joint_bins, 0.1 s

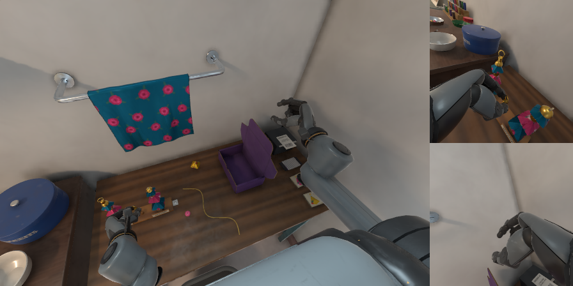R joints -36 39 8 134 -29 -24 121, 483 -381 1132, 85 32 -43, 50 -75 43, 19, tips 17 22 123, 26 71 125, 6 44 75, -13 41 67. L joints -26 27 -41 125 -42 -64 140, 417 163 900, 63 -40 -67, -38 -91 19, 0, tips 16 -34 123, 24 -54 125, 6 -45 63, -14 -42 56. Torso joints 740. Base. Camera 124 -27 1493, 62 -22 -75, -33 -94 0

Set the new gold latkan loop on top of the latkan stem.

128 128 128 128 128 128 128 51 128 128 128 128 128 128 128 128 128 128 128 128 129 138 131 136 142 135 117 1 128 128 128 128 128 128 128 128 128 128 128 128 128 128 128 128
